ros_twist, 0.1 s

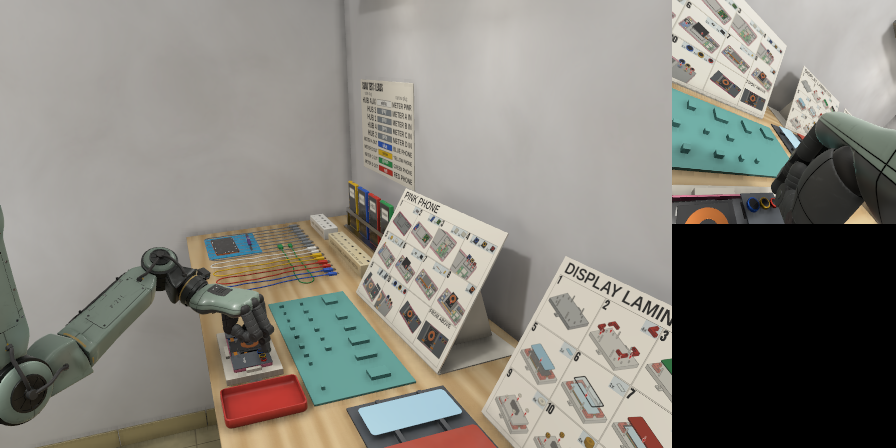R 431 255 52, 40 -14 -90, 85 -31 43, 0, tips 27 52 97, 23 57 149, 8 52 90, -13 48 80. Camera 619 -724 603, -3 96 -29, 100 1 -5

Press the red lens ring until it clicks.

twist: {linear: {x: -0.021, y: -0.017, z: -0.007}, angular: {x: -0.06, y: -0.17, z: -0.38}}
gripper: {position: 0.000}
thumb: {thumb_x: 0.000, thumb_y: 0.000, thumb_z: 0.000}
index: {index_x: 0.000, index_y: 0.000, index_z: 0.000}
middle: {middle_x: 0.000, middle_y: 0.000, middle_z: 0.000}
ring: {ring_x: 0.000, ring_y: 0.000, ring_z: 0.000}
